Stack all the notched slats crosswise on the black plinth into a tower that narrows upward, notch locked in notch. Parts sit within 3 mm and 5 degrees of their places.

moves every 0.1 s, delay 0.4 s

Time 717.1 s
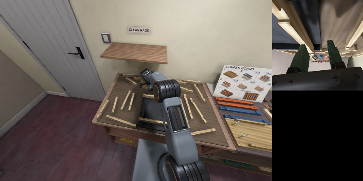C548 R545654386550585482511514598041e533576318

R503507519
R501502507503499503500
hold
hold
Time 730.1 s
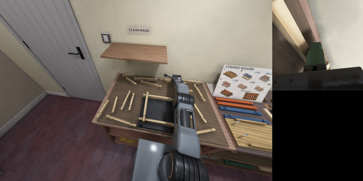C548 R603665440526565571523424561000e568609326

R495501489491500503500
R498495494495500502500
R500489499
R501480501
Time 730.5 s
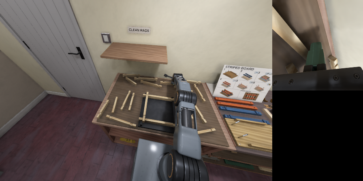C548 R600666433522578558527438573000e568603326

R500476500
R500483500
hold
R500500500
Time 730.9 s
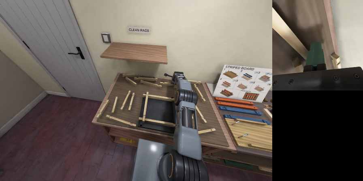C548 R599664430520582553529443577000e568601325

hold
R500499500
hold
hold
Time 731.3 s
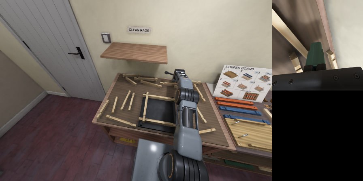C548 R599658430520582553529443577000e567598324

R492500496498495500532
R484501491497490501500
R479501489496487501500
R479503488496487501500
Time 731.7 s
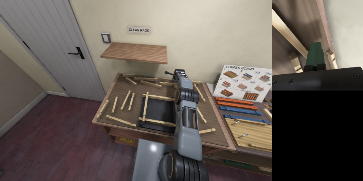C548 R599658430520582554529443577000e567597325

R479505489497489501500
R481505490498492501500
R488503494
hold
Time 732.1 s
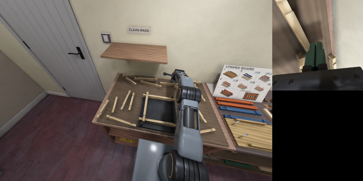C548 R593658427512585552518447583006e566592323

hold
hold
R501508500
R500516500
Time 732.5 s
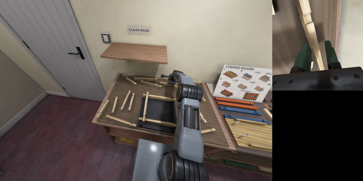C548 R587660424506586551511449585032e565587322

R500519503
R500516505500499500500
R501514506
R501511506500500500500
R501506504
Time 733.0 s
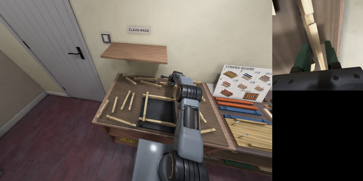C548 R587663423506586551511449585032e565588323

R500502501
hold
hold
R500500500500500500468
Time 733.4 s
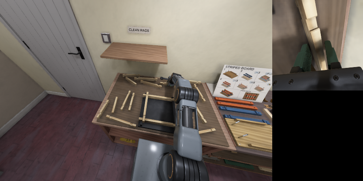C548 R587669426506586551510449585032e565595325

hold
hold
hold
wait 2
R500500500
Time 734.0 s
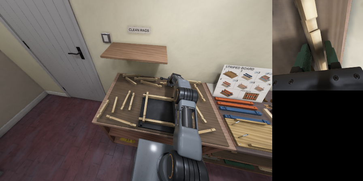C548 R587670426506586551510449585032e565596325

R499488498498496500500
R498474494497491500500
R496465483496487500500
R494467471494483500500
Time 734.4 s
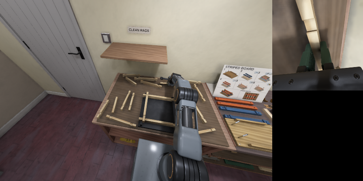C548 R587669426506586551510449585015e565595325

R492475461493481500500
R491483455492481500500
R490487452493481499500
R490487451493481498500
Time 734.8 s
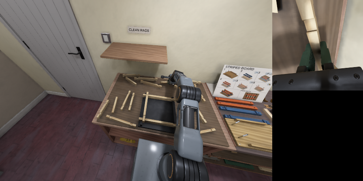C548 R586661423501588548501452588015e566588322

R491487451493481497500
R491488451493481497500
R491488450493481497500
R491489450493481497500
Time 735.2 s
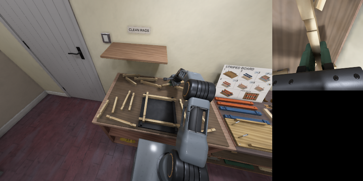C548 R582653405489592538477461589015e566571313

R492490452494481496500
R492491451494480495500
R492491450494480495500
R492492450495481495500
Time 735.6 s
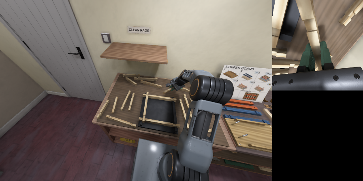C548 R579647385485595526452470582015e563558302

R493493451495481495500
R492494451495481494500
R492494451496481494500
R493495452497481494500
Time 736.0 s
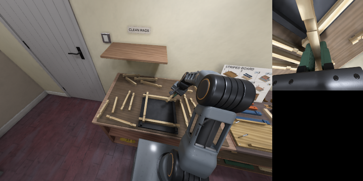C548 R575643364485598514429480568015e560549291

R494503455497481494500
R494512461497482493500
R496522475498486494500
R499525488499490496500
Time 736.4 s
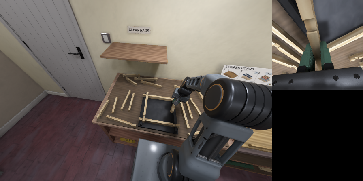C548 R572641344490599505412489547015e555542277

R500518496
R500507499
R500500500500500500500
hold
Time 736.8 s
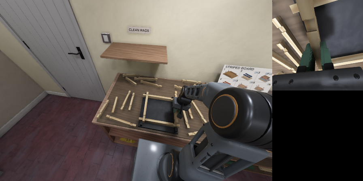C548 R570645328498600500403499524015e552539269

R500501501
R500506500
R500511500500499500500
R501513500
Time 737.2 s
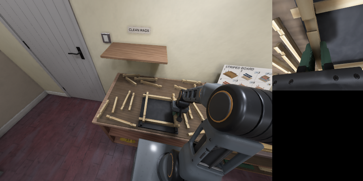C548 R570650327500600499402500520015e553540271

R501512500
R500509500
R500507500
R500504500
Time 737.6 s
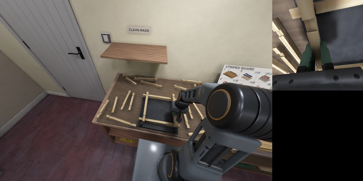C548 R570652327500600499402500519015e553540273

hold
R500501500
hold
R500501500500500500526
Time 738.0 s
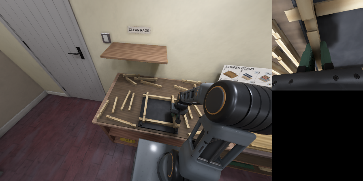C548 R570656327500600499402500519015e554541276

hold
hold
hold
hold
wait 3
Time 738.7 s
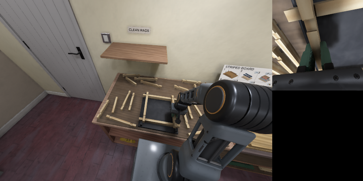C548 R570656327500600499402500519018e554541277

R500498500
R500490500
R500481500
R500475500
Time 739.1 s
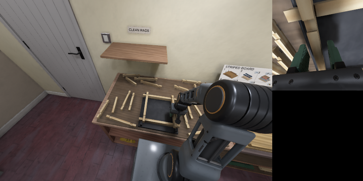C548 R570657327500600499402500519041e554541277

R500474500
R500476500
R500480500
R500489500
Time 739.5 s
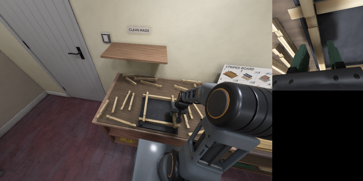C548 R570651327500600499402500519041e553540274

hold
hold
hold
B497500493
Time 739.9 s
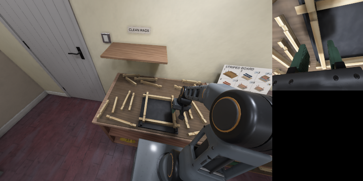C548 R570642327500600500402500519041e551538266

B492500481
B485500465
B480501453
B475501441
R501500499 B472502433
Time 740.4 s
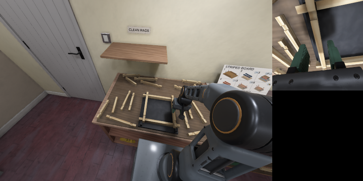C548 R570642327500600499402500519041e551538265

B469502427
R501499500500501500500 B467502424
B466503423
R500500500 B467503422
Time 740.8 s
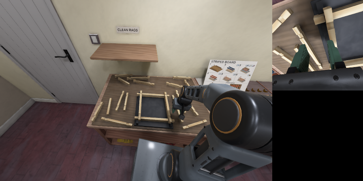C548 R570642327500600499402500519041e551538266

B469502427
B472502437
B475502444
B479501453
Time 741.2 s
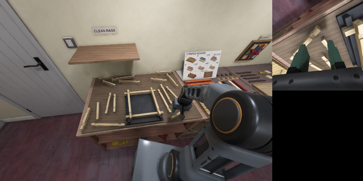C548 R570642327500600499402500520041e551538266

R499500500 B485501468
B492501482
B497500495
R500500501499499500500 B497500508
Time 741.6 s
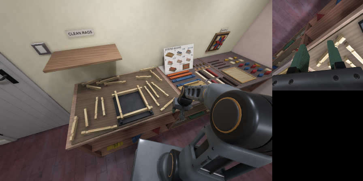C548 R570642327500600499402500520041e551538266

B494500522
R499500500 B491500537
R499500500 B488500549
B484500559
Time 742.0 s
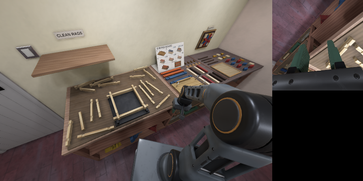C548 R570642327500600499402500520041e551538266

R499499500 B481499568
B480499577
B479499581
B478499582
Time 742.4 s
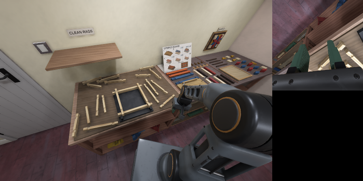C548 R570642327500600498402500519041e551538266

R500500499 B478499581
B479498580
B481499575
B483499566
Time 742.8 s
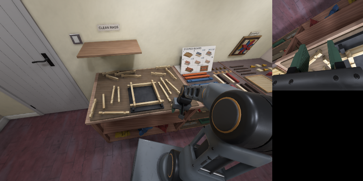C548 R569642327500600498402500519041e551538266

B485499556
B488499545
R501500500 B491499532
B495500517
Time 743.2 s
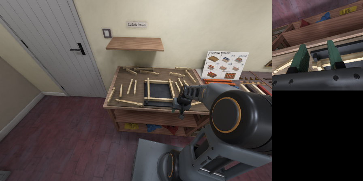C548 R570642328500600499402500519041e551538266

B499500507
R501500500 B504500511
B510500525
R500500501 B515500543
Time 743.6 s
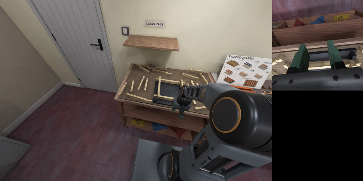C548 R570642327500600499402500519041e551538266

R499501501 B519501556
B522501566
R499500500 B525501572
B526501574
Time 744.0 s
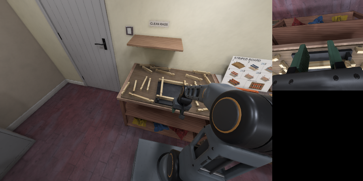C548 R570642327500600499402500519041e551538266

B526502575
B524501572
B522501564
B519501552
